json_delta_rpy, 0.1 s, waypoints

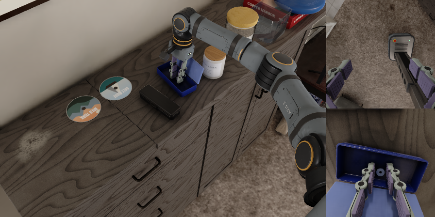R 378 -701 25, 9 9 -99, 73 -68 0, 24. L 403 336 206, 0 0 -100, 0 -100 0, 106. Camera 395 126 846, 3 -63 -77, -100 -3 -1

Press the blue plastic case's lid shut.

{"right": {"position": {"x": -0.8, "y": 0.1, "z": 12.8}, "rotation": {"roll": -0.1, "pitch": 0.2, "yaw": 0.0}}, "left": {"position": {"x": -0.5, "y": 0.5, "z": 0.0}, "rotation": {"roll": -0.1, "pitch": -0.1, "yaw": 0.0}}}
